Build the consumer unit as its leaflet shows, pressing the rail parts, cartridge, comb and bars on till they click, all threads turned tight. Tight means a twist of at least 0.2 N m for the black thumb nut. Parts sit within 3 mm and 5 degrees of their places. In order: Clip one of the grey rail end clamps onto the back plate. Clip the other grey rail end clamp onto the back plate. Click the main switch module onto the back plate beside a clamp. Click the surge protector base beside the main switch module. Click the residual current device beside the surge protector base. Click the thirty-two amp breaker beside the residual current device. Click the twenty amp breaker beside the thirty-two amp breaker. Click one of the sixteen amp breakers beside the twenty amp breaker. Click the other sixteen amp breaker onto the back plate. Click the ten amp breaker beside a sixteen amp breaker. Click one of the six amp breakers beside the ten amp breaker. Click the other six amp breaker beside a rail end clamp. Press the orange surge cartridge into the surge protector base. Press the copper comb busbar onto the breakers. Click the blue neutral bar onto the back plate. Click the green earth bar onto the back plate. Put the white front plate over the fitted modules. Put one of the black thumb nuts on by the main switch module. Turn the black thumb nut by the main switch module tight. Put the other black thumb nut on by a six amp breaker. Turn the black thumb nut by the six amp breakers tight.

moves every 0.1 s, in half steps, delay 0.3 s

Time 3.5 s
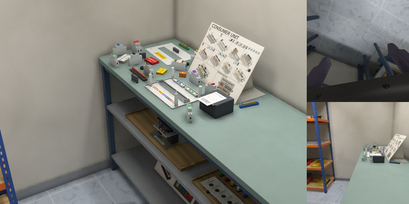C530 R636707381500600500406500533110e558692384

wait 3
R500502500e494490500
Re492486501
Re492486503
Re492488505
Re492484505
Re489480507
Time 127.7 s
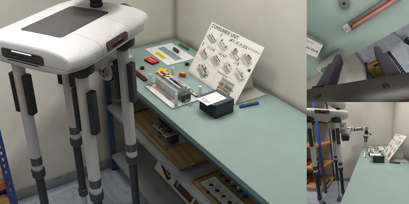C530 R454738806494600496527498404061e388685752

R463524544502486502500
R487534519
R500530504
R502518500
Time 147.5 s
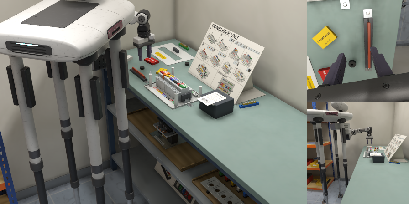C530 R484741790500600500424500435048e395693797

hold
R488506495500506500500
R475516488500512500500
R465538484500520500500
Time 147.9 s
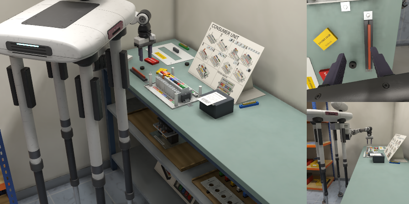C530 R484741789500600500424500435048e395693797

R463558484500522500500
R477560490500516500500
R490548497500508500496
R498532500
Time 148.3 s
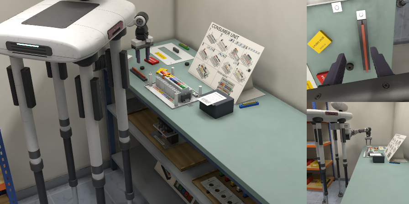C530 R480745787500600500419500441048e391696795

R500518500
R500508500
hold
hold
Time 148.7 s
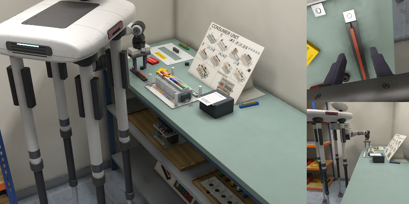C530 R477756786500600500415500448044e387702793

hold
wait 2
R491512521
R481524541
R484526531
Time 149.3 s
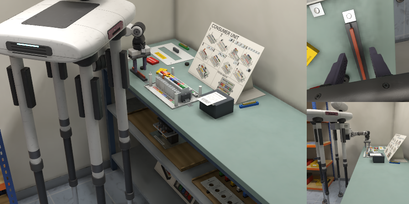C530 R477757786500600500415500448044e387703793

R493520512500500500460
R500512500500500500460
R500506500500500500460
hold
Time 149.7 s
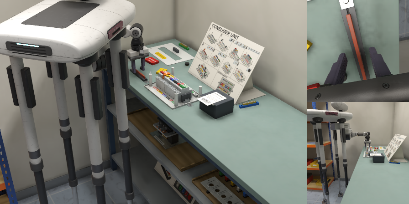C530 R474761792500600500415500448044e384705791

hold
R500500500500500500467
hold
hold
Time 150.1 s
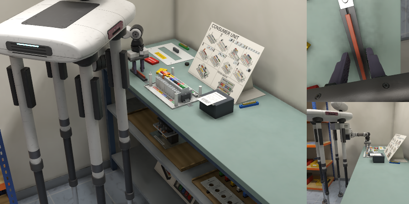C530 R474762792500600500415500448025e384706791

hold
R500478500
R502454498
R505430492
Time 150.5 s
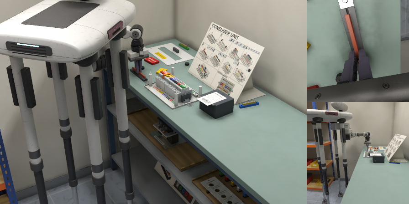C530 R474762792500600500415500448006e384706791

R511416483
R529414458
R549424431
R564448412
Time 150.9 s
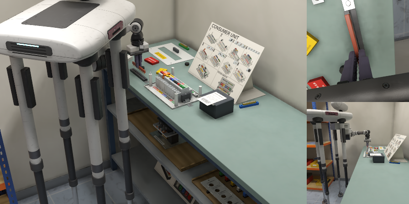C530 R474751791500600500415500448006e384701791

R571470402
R573488397
R573496395
R573500397e633468521
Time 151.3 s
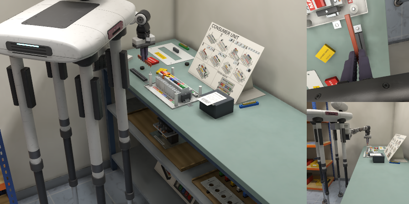C530 R485737776500600500415500448006e396690797

R573502397
R575504395
R573506399
R564512408
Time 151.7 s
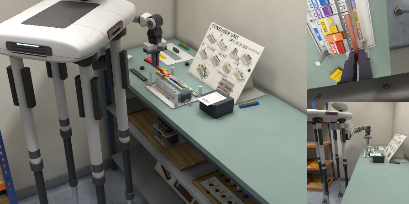C530 R501736754500600500415500448006e422681803

R553518425e609510481
R533528458e573540495
R513536485e534544504
R502530500
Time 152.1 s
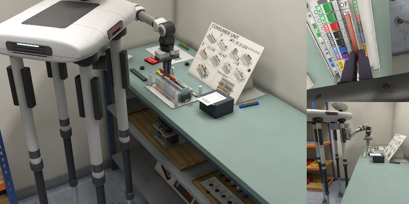C530 R515738733500600500415500448006e451674800

R500518500
R500508500
hold
R500500502
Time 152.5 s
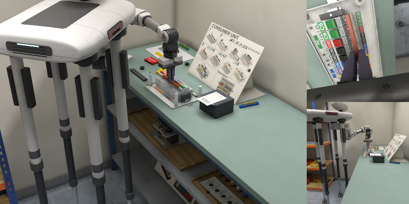C530 R518744730500600500415500448006e461681800

hold
R500502500
R502510500
R502518502
R502520502
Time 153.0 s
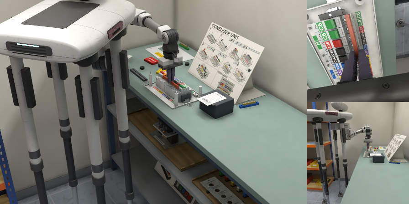C530 R517745730500600500415500448006e461682800

R500516500
R500512500
R500510500
R500506500
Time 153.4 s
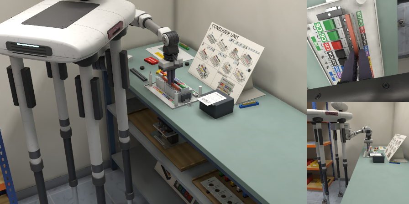C530 R518748730500600500415500448006e461683800

hold
hold
R500508500
R500516500
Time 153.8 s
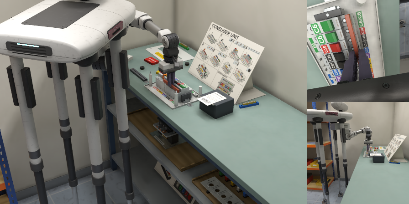C530 R518750730500600500415500448006e462684800

R500520500
R500524500
R500528500
hold
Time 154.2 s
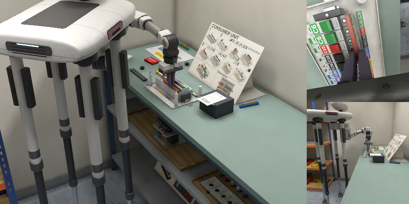C530 R518751730500600500415500448006e462684800

R500512500
R500498500
R500494500
hold
hold
